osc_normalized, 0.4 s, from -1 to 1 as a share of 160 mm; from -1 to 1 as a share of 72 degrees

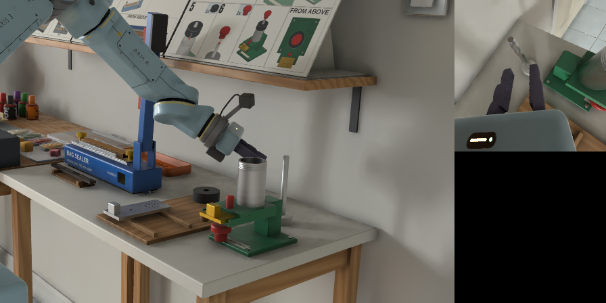R 717 26 130, 56 -65 -51, -76 -65 -1, 25. Base. Camera -140 -811 425, 66 72 -23, 74 -67 5

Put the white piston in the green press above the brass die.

[0.049, -0.026, -0.010, 0.000, -0.007, -0.007, 0.29, 0.000, 0.000, 0.000]
